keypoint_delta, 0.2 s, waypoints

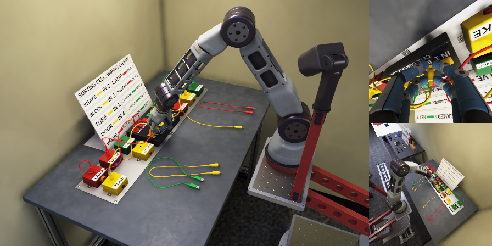R -140 857 1128, -23 90 37, -84 0 -54, 5, tips 18 -10 147, 18 10 147, -18 12 147, -18 -12 147. Base. Camera 930, -1 60 80, 100 2 0

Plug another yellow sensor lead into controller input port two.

R499501504508503495500503490t500500500i500500500m500477489r500524488 B500500500
